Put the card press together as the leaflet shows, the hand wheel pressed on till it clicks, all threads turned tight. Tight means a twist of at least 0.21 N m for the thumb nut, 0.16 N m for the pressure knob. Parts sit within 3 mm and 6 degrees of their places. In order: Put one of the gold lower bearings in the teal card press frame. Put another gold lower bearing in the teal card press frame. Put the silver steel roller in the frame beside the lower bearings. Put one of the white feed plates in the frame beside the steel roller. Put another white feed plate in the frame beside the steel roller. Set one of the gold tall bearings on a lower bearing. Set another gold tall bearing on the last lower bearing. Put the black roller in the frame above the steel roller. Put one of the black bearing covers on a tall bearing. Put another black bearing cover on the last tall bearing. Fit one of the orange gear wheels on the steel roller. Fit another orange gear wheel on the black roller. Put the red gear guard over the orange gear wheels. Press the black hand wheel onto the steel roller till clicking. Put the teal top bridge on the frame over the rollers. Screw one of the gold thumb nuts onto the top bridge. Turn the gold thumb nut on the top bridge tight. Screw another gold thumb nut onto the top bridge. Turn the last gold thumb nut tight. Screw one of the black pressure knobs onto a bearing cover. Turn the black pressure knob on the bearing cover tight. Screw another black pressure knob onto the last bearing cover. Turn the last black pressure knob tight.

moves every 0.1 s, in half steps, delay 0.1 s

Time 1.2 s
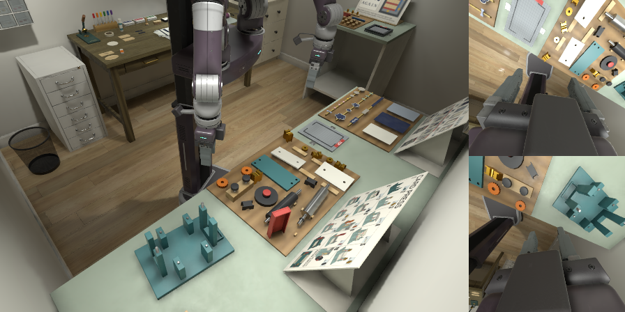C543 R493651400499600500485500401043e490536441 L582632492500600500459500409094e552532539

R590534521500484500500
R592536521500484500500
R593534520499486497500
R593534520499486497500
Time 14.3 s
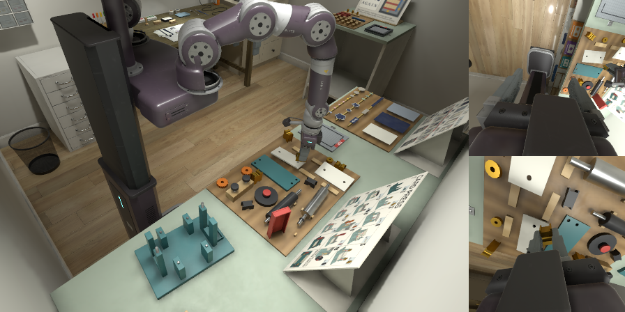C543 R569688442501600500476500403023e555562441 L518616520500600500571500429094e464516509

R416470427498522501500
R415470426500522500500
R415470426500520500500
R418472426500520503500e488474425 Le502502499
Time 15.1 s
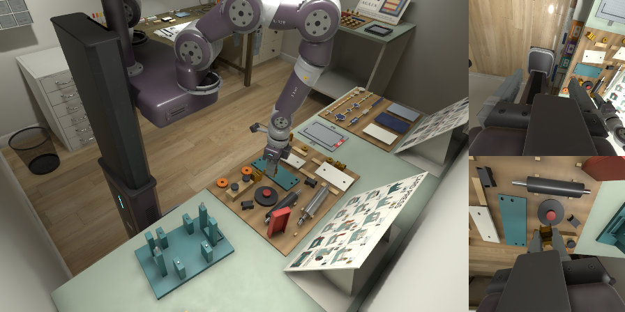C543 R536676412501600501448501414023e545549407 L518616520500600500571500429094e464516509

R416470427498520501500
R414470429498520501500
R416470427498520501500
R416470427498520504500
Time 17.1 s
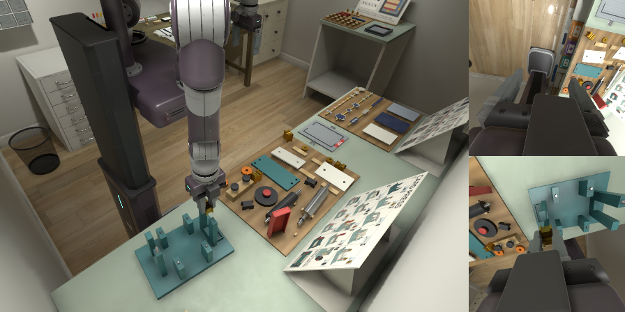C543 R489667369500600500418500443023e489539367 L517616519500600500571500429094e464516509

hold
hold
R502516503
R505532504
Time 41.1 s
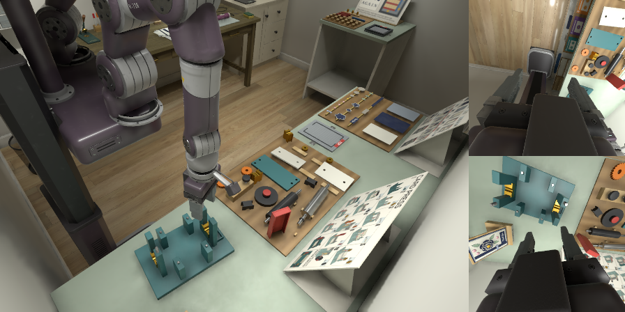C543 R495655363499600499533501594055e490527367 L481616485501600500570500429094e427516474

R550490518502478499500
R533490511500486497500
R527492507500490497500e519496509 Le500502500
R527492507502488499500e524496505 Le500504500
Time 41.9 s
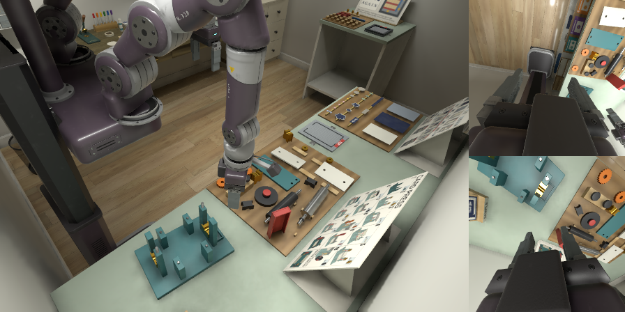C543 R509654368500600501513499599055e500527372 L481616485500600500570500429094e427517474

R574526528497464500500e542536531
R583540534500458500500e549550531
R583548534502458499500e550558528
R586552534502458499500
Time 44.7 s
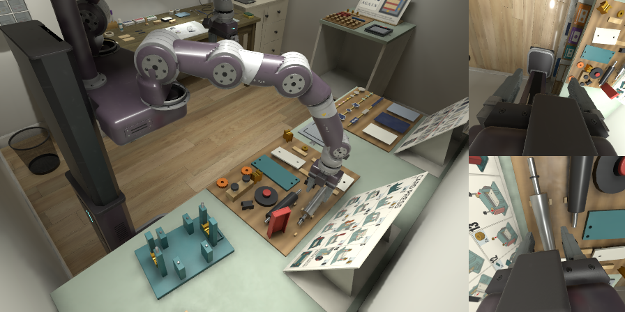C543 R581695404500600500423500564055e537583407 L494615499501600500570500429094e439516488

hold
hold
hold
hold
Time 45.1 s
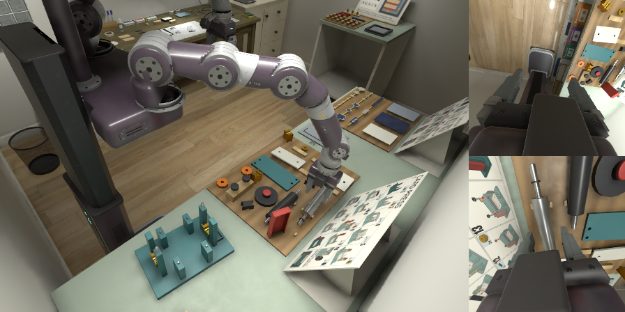C543 R582696405500600500423500564055e537584407 L495616500500600500570500429094e440517489

hold
hold
R502524499
R506550501
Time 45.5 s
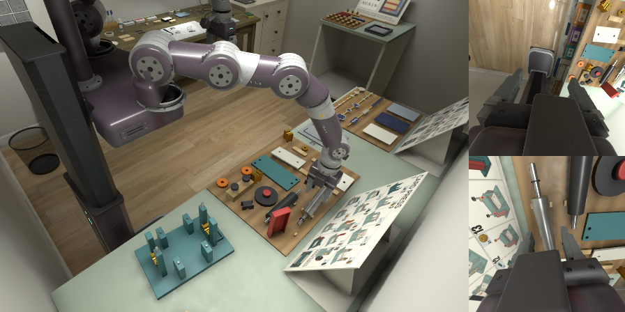C543 R582696404500600500423500564055e536587407 L494615499501600500570500429094e439517489

R504550499
R502538499
R497528500
R496518501
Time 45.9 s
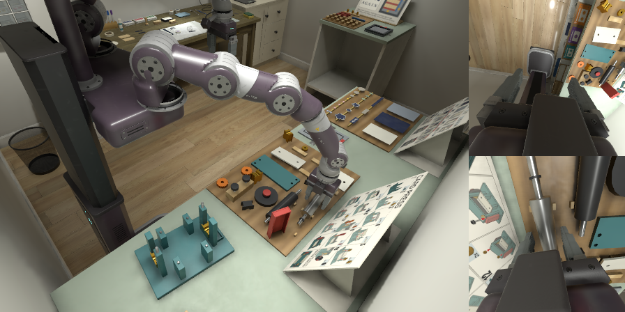C543 R583707404499600500423499564055e534599407 L495616500500600500570500429094e439517489

R496508501
hold
hold
R497498500500500500460
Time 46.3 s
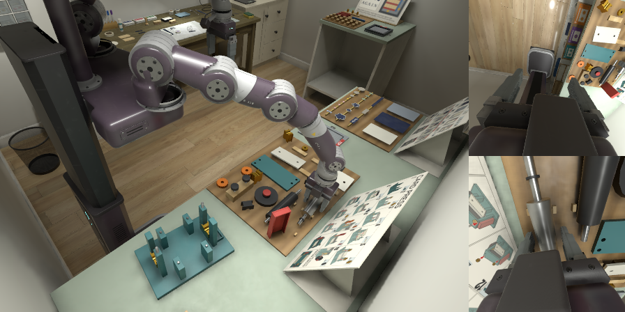C543 R582709404500600500423500564055e533601407 L494616500500600500570500429094e439517489

R497498500500500500460
R497496500500500497460
R497496500500500497490
R497496500500500500490
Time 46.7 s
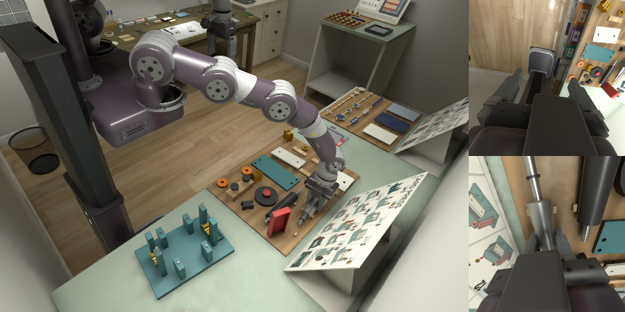C543 R582709404500600500423500564035e533601407 L494616500500600500570500429094e439517489

R497496500500500500490
hold
hold
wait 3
R497452500
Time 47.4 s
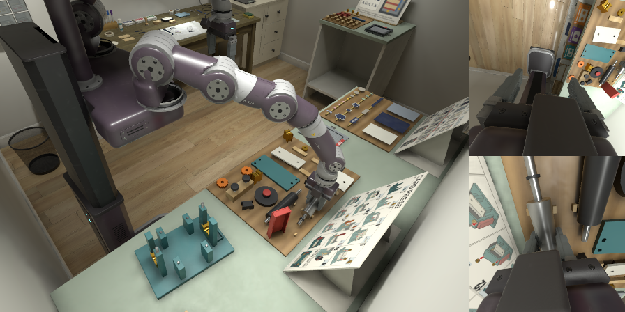C543 R582709404500600500423500564035e533601407 L494616500500600500570500429094e439517489

R497410500
R503382500
R493374500
R485374496
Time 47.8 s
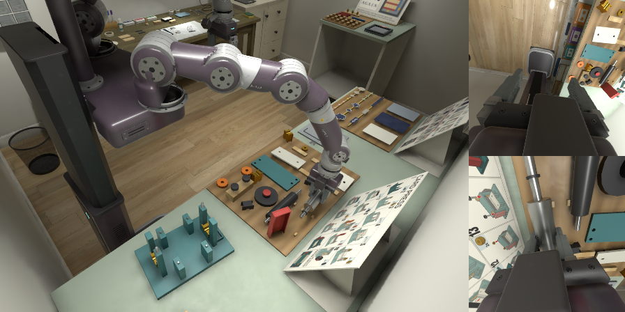C543 R582692404500600500423500564035e537576407 L495616499500600500570500429094e439516489

R473388490
R446418477500504500500
R418448465501506502500
R405470460501506502500
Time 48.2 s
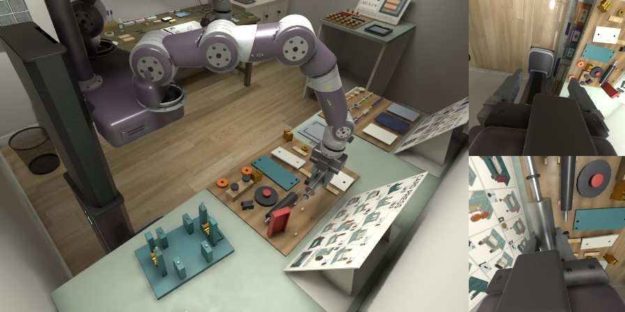C543 R571672400501600500425500566035e533555403 L494616500500600500570500429094e439517489

R401478458498508501500
R399482460498508501500
R399484460500506503500
R399484460500506503500
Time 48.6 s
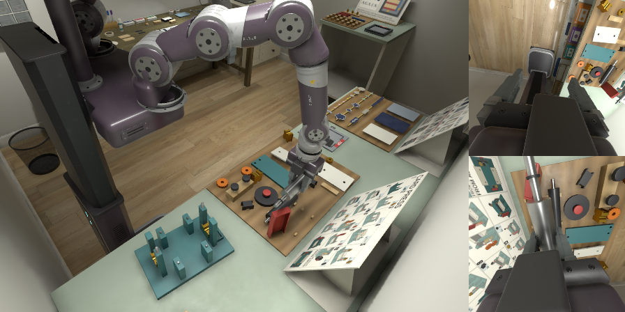C543 R553670391501600500428501569035e527545395 L494616499500600500570500429094e439517489

R398484458498508501500
R398486458500508500500
R399486460501508502500
R396484459501508502500
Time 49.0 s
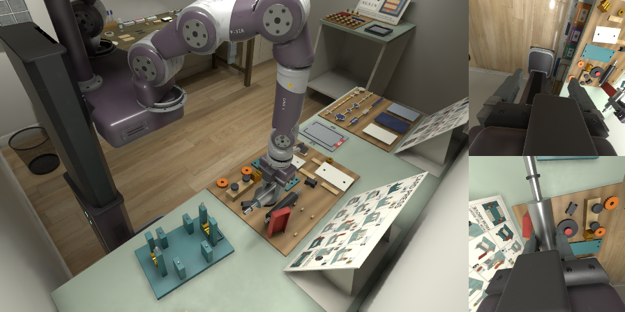C543 R528669381500600500432500574035e520541384 L494616499500600500570500429094e439517489

R399484460500506500500
R399486460498506501500
R399486460500508503500
R399486460500508503500
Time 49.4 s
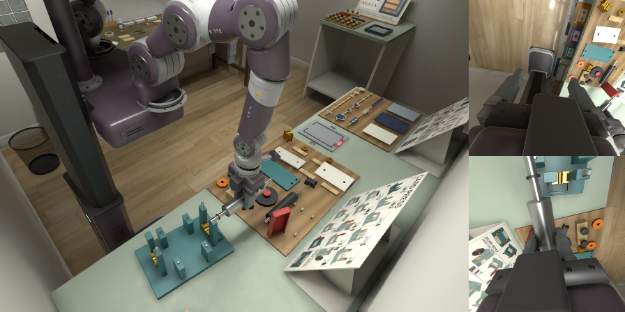C543 R509667373500600500435500576035e509539369 L494616499500600500570500429094e439517489

R397486461498508501500
R399484460498508501500
R400486461498508501500
R400490461500508500500
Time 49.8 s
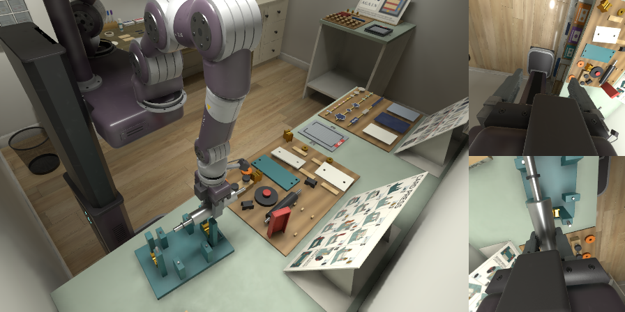C543 R485666362500600499440501580035e489539354 L494616499500600500570500429094e439517489

R406498462501506502500
R439534477500504503500
R474570492
R494582499
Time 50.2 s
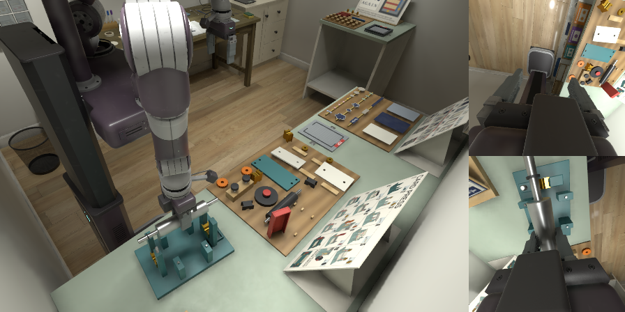C543 R471675357500600500443500582035e475549343 L493615499501600500570500429094e439517489

R501574502
R500560503
R498544504
R495520504
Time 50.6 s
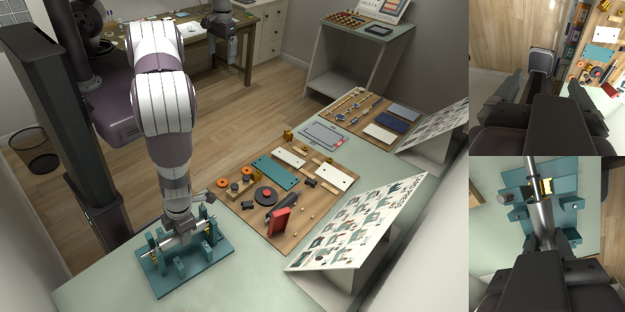C543 R471690356499600500443500582035e476566339 L494616499500600500570500429094e439517489

hold
hold
R501492502
hold
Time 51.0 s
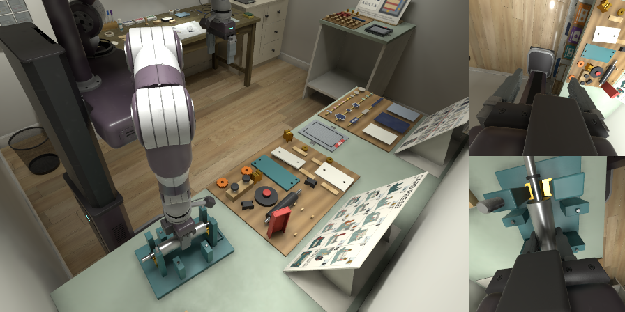C543 R471692357499600500443500582035e476567339 L494616499500600500570500429094e439517489

R498492504
R497492507500500497500
R499494506
R498496504
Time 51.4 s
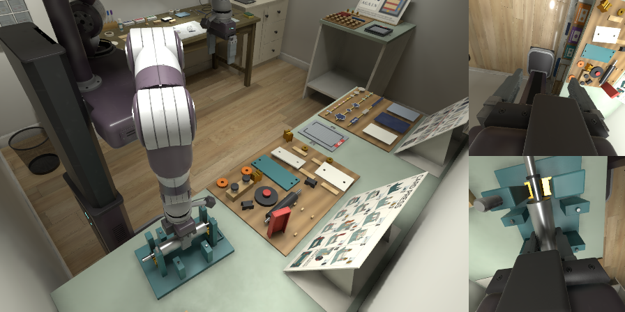C543 R471692357500600500443500582035e475568339 L494616499500600500570500429094e439517489

R498498501
R498500501
R498502501
R498502501
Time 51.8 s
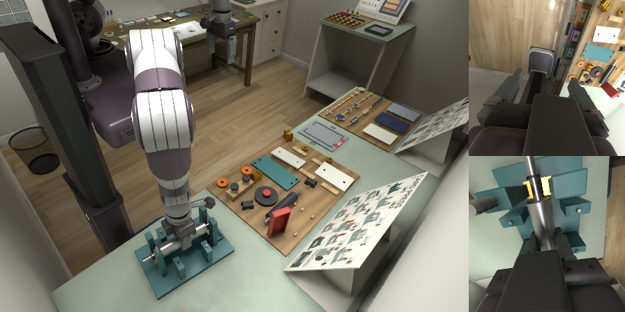C543 R471695357500600500443500582035e475570338 L494616499500600500570500429094e439517489

R497500502
R498500504
R500502503
R498502501
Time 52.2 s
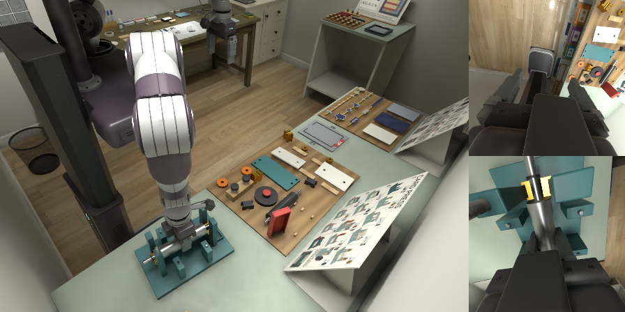C543 R471697357500600500443500582035e476572338 L494616499500600500570500429094e439517489

R498500501
R498500501
hold
R498492501500500500500
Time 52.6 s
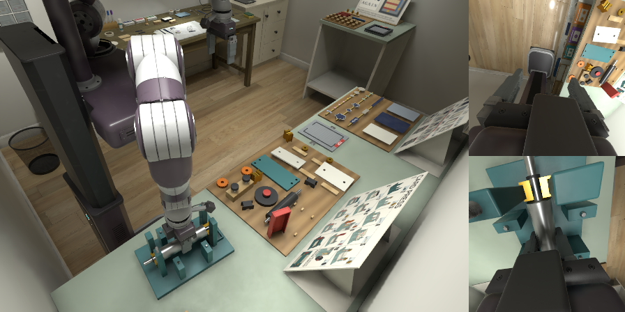C543 R471698357500600500443500582035e476573338 L494616499500600500570500429094e439517489

hold
R500492503
hold
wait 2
R498498501499500498510
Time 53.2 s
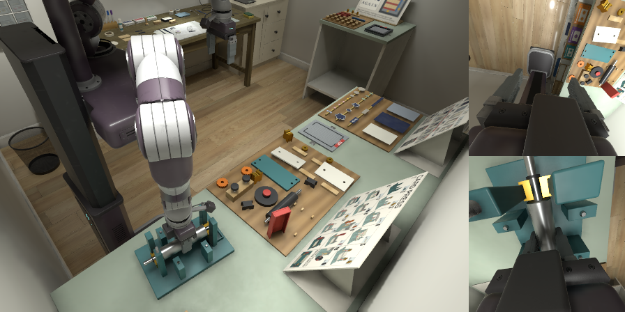C543 R471698357500600500443500582035e476573338 L494616499500600500570500429094e439517489

hold
hold
hold
R501494502
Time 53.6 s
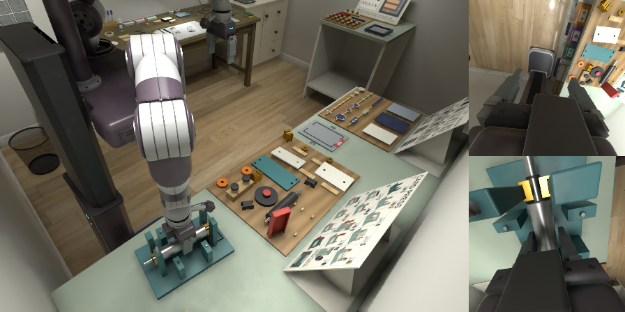C543 R471698357501600499443501582045e475573338 L494616499500600500570500429094e440517489

R500460503
R498422504
R499404506
R506400508500496500500
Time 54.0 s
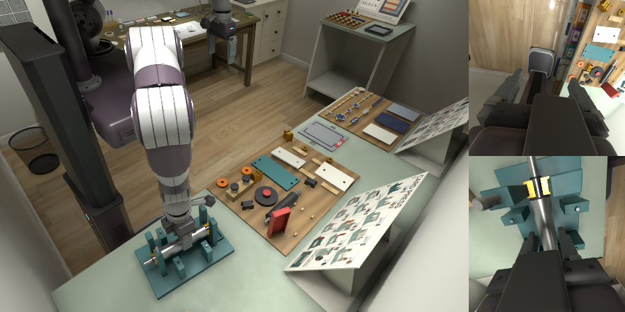C543 R471684357501600499443501582045e475559341 L494616499500600500570500429094e440517489

R531412522500486500500
R557434535499476498540
R577456545496470498540
R588474553496466498537
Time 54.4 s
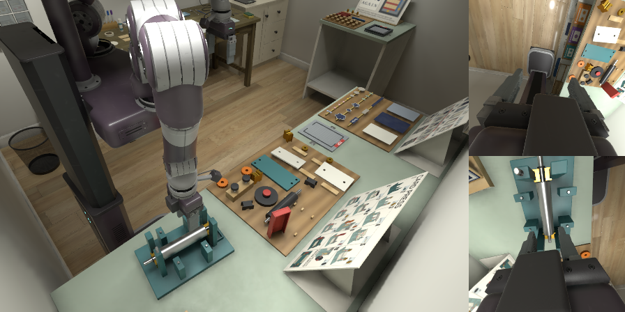C543 R480669362502600497433503574066e489543352 L494616499501600500570500429094e440517489

R592482555498464497500
R589482554496464495500
R589482554496464495500
R588482553496464495500
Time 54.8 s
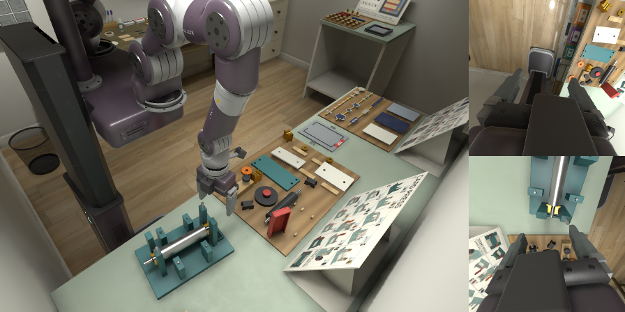C543 R503665375504600494414507551087e508538372 L494616499500600500570500429094e439517489

R590482553496462495500
R590482553498462494500
R590488553498464494500
R593494554496462495500
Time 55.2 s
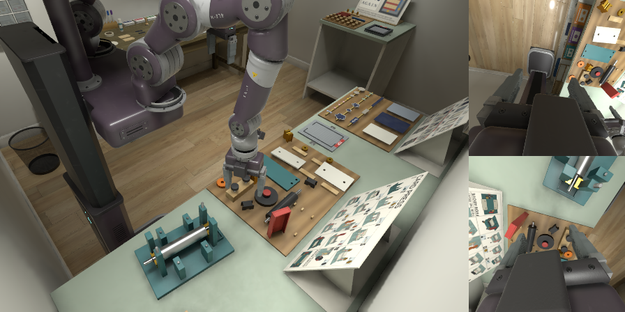C543 R520662385508599493405510528087e517535391 L494616500500600500570500429094e440517489

R590508553495462496500
R586522551495462496500
R586532551495462496500
R586540551495464496500
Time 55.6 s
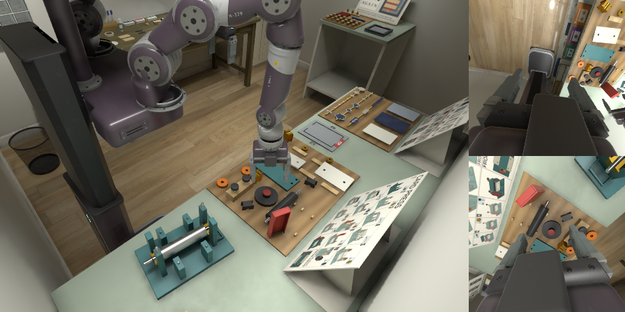C543 R540666396512599491401512500087e526540404 L494616500500600500570500429094e439517489

R588542550495464496500
R587540548495464496500
R583538546494466495500
R578534542492468496500
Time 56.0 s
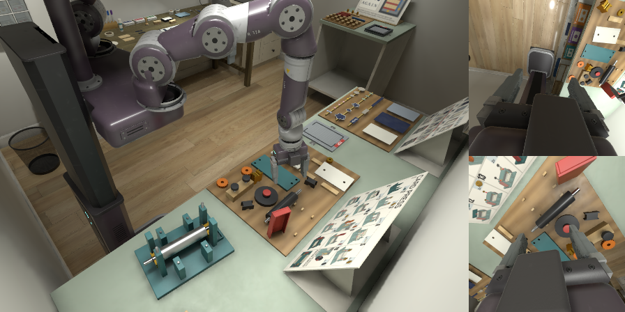C543 R558676406515598489404512473087e533552414 L494616500500600500570500429094e439517489

R577532541492468496500
R583536543490466497500
R586542547492464499500
R584542548492466499500
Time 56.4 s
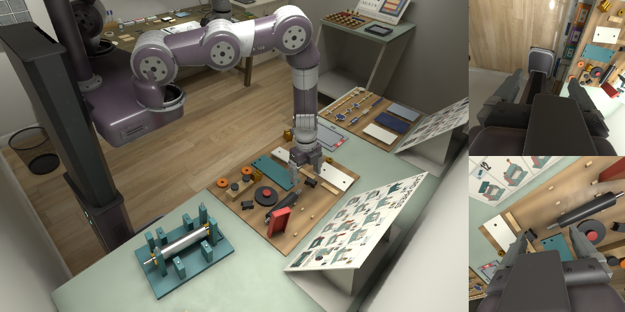C543 R574685415518597486414509450087e536567421 L494616500500600500570500429094e439517489

R579538544490468497500
R565532539492472496500
R544522527495480496500
R519508513498490497500
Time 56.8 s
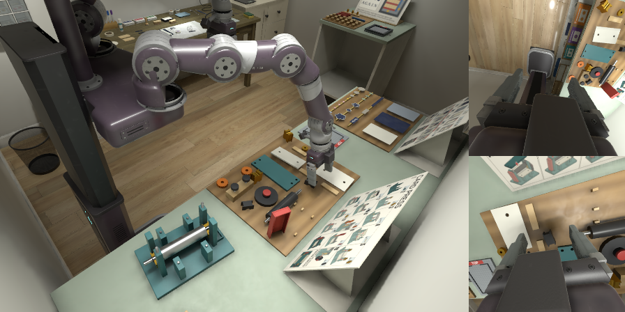C543 R591694425521597485428505431087e535583426 L494616500500600500570500429094e439517489

R502500503500496497500
hold
hold
B503500500
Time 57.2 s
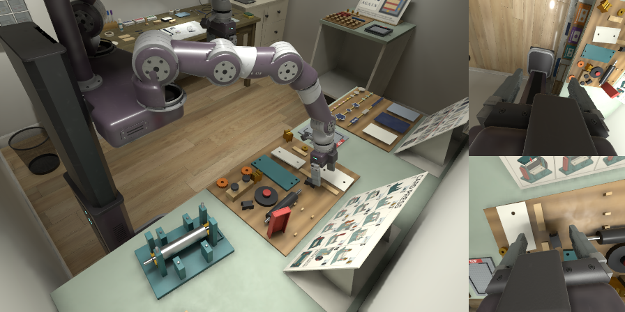C543 R591695425522596485429506430087e535584426 L494616499500600500570500429094e439517489

B513499499
B527497499
B537495498
B542495498
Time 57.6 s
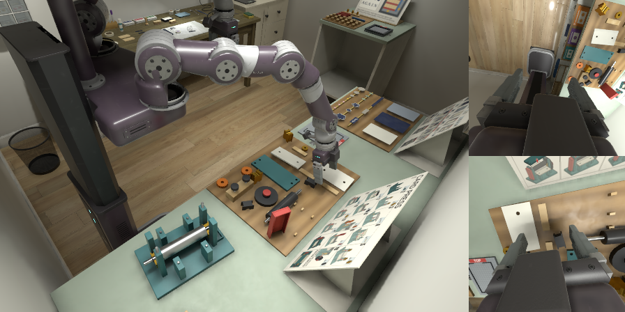C543 R597694429523596486429506430087e543584432 L499615503501600500570500429094e448517495

R504502505 B541496498
B532496499
B518498499
hold
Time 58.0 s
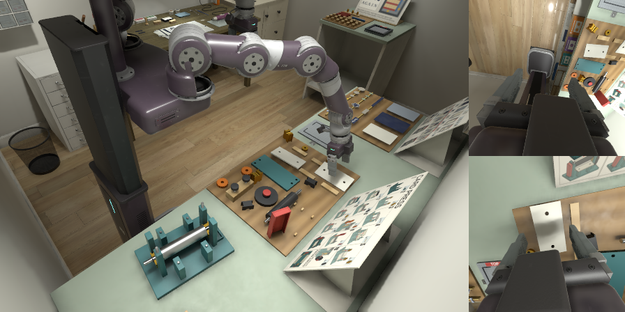C543 R611696440521596485429505430087e555583440 L515616515500600499570500428094e458516503

hold
hold
hold
hold
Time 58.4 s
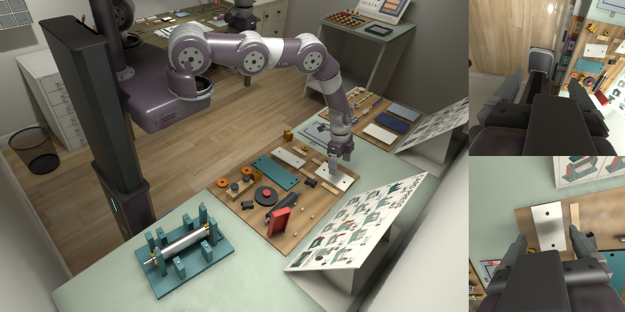C543 R609694438522596486429506430087e554584440 L512615513501600500570500428094e459517503

hold
hold
hold
hold
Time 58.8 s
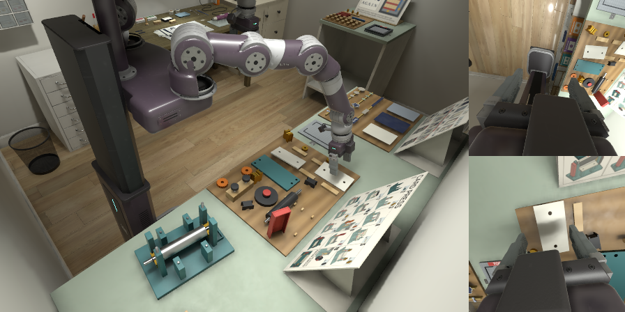C543 R611695439522596485429505430087e554584440 L514616514500600500570500428094e459516503

hold
R488526501
R483552500
R484552499500498500500
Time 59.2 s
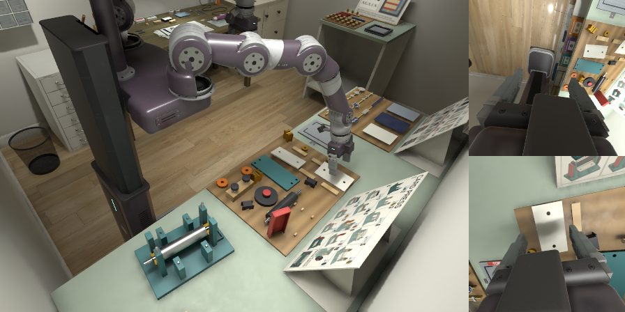C543 R609699439522596485429505430087e554589440 L514616514500600500570500428094e459517503

R492538499
R493528498
R494520499
R496510501
